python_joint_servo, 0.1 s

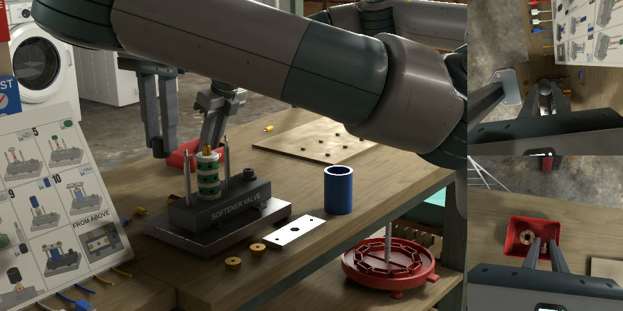R joints 94 15 -110 58 -93 60 49, 863 -126 33, 38 -1 -93, -2 -100 0, 25. L joints 124 50 -113 110 -69 86 147, 548 288 217, 0 0 -100, 100 3 0, 31. Torso joints 675. Base. Camera -237 949 538, 65 -69 -32, -74 -68 -4
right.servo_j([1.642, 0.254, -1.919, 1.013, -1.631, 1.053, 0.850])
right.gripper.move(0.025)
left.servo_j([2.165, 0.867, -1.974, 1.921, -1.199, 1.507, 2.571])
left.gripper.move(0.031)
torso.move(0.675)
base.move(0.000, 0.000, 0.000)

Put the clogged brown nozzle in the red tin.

left.gripper.move(0.000)
